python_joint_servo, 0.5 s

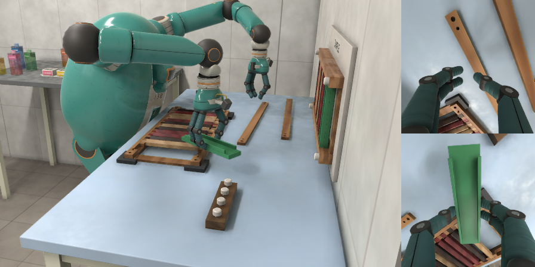R joints 70 100 -51 115 -82 82 -17, 419 -393 76, 3 -1 -100, -59 -80 -1, 39, tips 0 -28 145, 12 28 146, -12 28 147. L joints 119 61 -97 103 -76 73 28, 493 149 72, 0 0 -100, 82 -57 0, 18, tips 0 18 146, 12 -17 147, -12 -17 147. Torso joints 433. Base. Camera 621 -1336 458, -22 91 -35, 97 24 1
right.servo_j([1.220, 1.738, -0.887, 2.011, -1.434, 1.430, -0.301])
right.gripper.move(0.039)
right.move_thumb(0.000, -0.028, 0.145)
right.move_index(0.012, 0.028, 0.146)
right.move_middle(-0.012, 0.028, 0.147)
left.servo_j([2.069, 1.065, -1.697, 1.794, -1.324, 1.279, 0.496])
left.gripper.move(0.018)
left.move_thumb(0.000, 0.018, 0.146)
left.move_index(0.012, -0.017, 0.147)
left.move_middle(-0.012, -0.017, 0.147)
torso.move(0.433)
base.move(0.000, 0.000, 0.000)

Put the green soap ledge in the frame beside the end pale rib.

right.servo_j([1.136, 1.957, -0.880, 2.289, -1.372, 1.270, -0.585])
right.gripper.move(0.024)
right.move_thumb(0.000, -0.014, 0.141)
right.move_index(0.012, 0.017, 0.144)
right.move_middle(-0.012, 0.018, 0.144)
left.servo_j([2.011, 1.102, -1.706, 1.490, -1.284, 1.328, 0.483])
left.move_thumb(0.000, 0.018, 0.145)
left.move_index(0.012, -0.017, 0.146)
